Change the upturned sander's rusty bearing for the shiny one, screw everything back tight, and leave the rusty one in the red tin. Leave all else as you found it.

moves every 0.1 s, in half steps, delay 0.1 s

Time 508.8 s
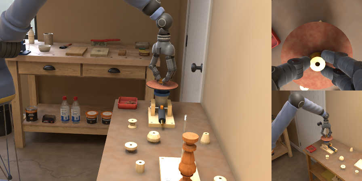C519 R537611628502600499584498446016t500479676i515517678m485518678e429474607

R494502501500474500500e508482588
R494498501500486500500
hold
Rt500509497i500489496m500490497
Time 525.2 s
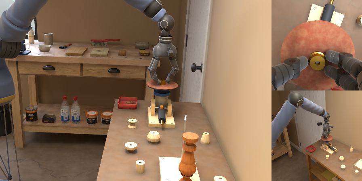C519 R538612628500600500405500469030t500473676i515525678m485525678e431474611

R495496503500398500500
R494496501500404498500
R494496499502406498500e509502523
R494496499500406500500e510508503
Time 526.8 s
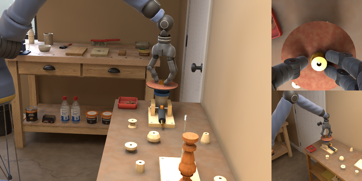C519 R537612628499600500592500461030t500473676i515525678m485525678e429469625

hold
R498496500500500500500
hold
hold
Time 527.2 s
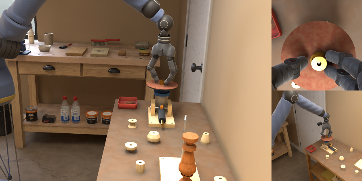C519 R537612628500600500592500462030t500473676i515525678m485525678e429469625

R496496499t500504500i500495500m500495500
R496496499500502500500
Rt500504500i500495500m500495500
R496496499500502500500t500504500i500495500m500499500
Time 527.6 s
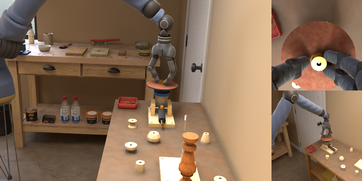C519 R537612628500600500592500461024t500475676i515522678m485523678e429469625

Rt500504501i500499500
R496496501500502500500t500504501
Rt500501500
R496498499500510498500t500511495i500488496m500489496
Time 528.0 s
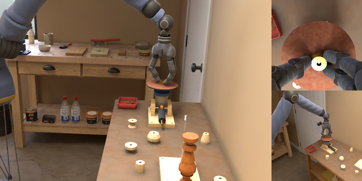C519 R537612628499600500591500460020t500480677i515521679m485522678e429469625

R498498500500548498500t500521490i500480492m500481493
R498496502500586500500t500523488i500478491m500480492
R498496500502604500500t500524488i500478491m500480492
R500496500502608500500t500526487i500475490m500478491e521534436
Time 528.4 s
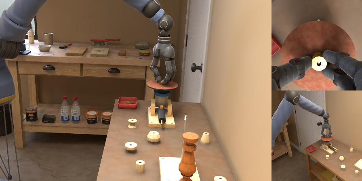C519 R537612628500600500566500425016t500481676i515520678m485520678e429471619

R500496500502608500500t500530484i500473488m500475489
R500496500502608500500t500531483i500472487m500474489
R500496500502608500500
R500496498502608500500
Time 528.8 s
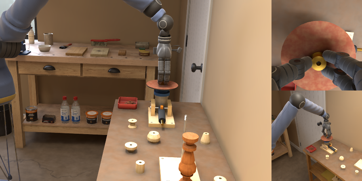C519 R537612628500600499492499400016t500481676i515520678m485519678e431476607

R498496498502608500500
R498496498502608500500
R498496498502608498500
R498496498502608498500
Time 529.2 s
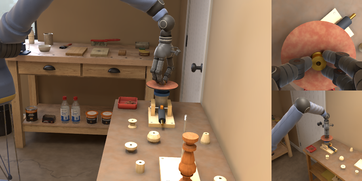C519 R538612628499600499422499437015t500481676i515519678m485519678e434483597

R497498495502608498500
R496498497502608498500
R496498497500606498500
R494498497500604498500
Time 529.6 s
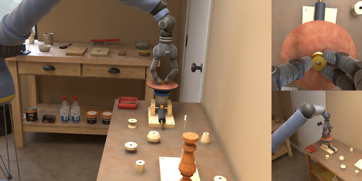C519 R538612627499600500400499503016t500481676i515519678m485519678e437492586

R494498497500604498500
R494498497500604498500
R494498499498602498500
R494496501498602498500
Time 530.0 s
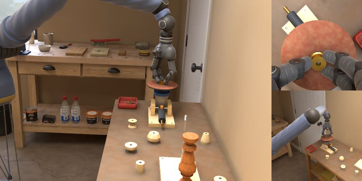C519 R538612627499600501438499578015t500481676i515519678m485519678e439502578

R494496501498602498500
R494498501498600498500
R494498501498598500500e516534490
R496498501500598500500
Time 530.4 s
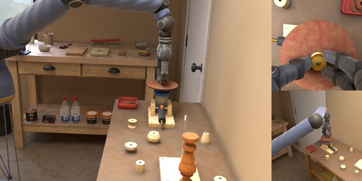C519 R537612626500600501508499600015t500481676i515519678m485519678e441510572

R495496503498596500500e512514504
R495496503498590500500e506494513
R495496503498588500500
R497496504500586500500e513514506
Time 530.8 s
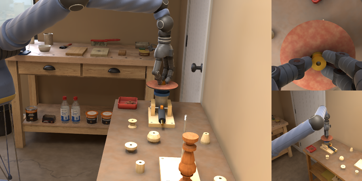C519 R537612627500600500570499571015t500481676i515519678m485519678e442513570

R497496504500586502500e508494517
R497496504500586502500e508494515
R499496504500586500500
R499496504502586500500e509500511
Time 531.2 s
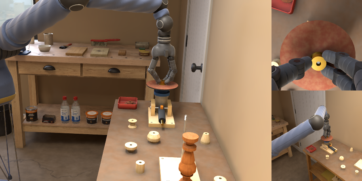C519 R536612627500600500599500514015t500481676i515519678m485519678e442513570

R500496502502576502500e498462532
R500496502500566502500e492444543
R498496502500552500500e495454538
R498496498500540500500i500476488m500473488e501480522
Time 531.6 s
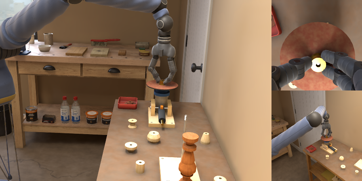C519 R537612628500600500594500466015t500481676i515517678m485520678e441507574

R497496495502528502500
R497496495502522502500
R497496495500516502500e517524496
R495496495500512502500i500479490m500471487e520540487
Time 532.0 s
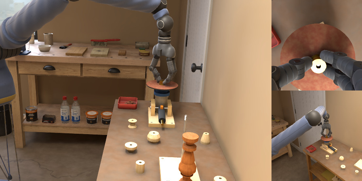C519 R537612629500600500584500446014t500482675i515515677m485522678e440505575

R495496493e519536491
Re514520500
R495496493498502500500
hold
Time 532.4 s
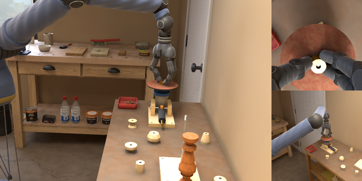C519 R537612629500600501582500442014t500482675i515514677m485522678e442511572

hold
R496496499500500500500
hold
R496496497
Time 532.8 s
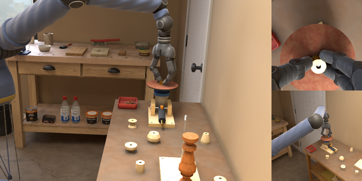C519 R537612629501600500581499442013t500482675i515514677m485522678e441511572

hold
R496496499500500500500
hold
Rt500530484m500469486
hold
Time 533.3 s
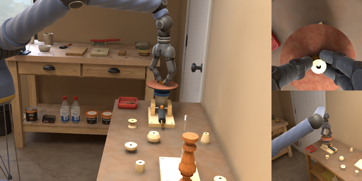C519 R537612629502600500581499442013t500482675i515514677m485522678e441511571

hold
R496496499500500500500e508506503
Re508506503
Re507506505
hold
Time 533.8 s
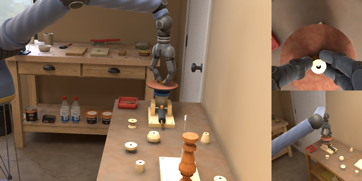C519 R537612629502600500581498442013t500482675i515514677m485522678e441511571

Rt500520491i500488495m500479492
R495496495500498502500t500505498i500497499m500495499e506494513
R495496491499498504500t500499500i500502500m500501500e505486519
R495496491499498504500t500498500i500503500m500502500e505486519
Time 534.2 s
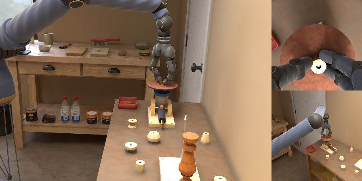C519 R537612629501600500581499442014t500481675i515513677m485523679e441510572

R495496493500498502500t500497500i500505500m500503500e504490515
R493496493500496500500t500496500i500508501m500504500
Rt500494500i500512501
Rt500495501i500513502m500500499e506494515
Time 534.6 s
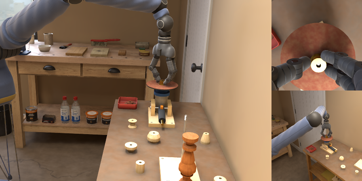C519 R537612628500600500582500443023t500477675i515519677m485527679e440507574

R498498500500486500500
R498496502500448500500i500502500m500498500e501476524
R496496499500414500500i500498500m500499500
R494494497498400500500
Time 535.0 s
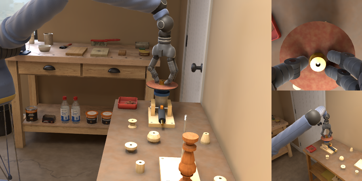C519 R537612628500600500594500466031t500473676i515528678m485526678e439504576

R494496497500396500500
R499496496500396500500e493466535
R498496498500406500500
R496494499500444498500
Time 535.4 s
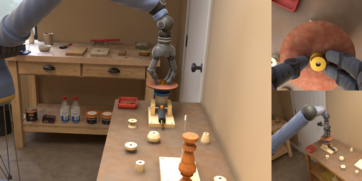C519 R537613627499600500592501540030t500473676i515526678m485526678e437495583

R496496499500480498500
hold
hold
R498496500500502500500t500504500i500495500m500495500
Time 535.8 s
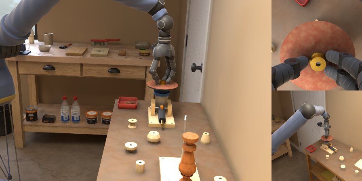C519 R537612627500600500584500555030t500473676i515526678m485526678e436492585

hold
R496496499500502500500t500504500i500495500m500495500
R496496499500504500500t500504500i500495500m500495500
Rt500504500i500495500m500495500
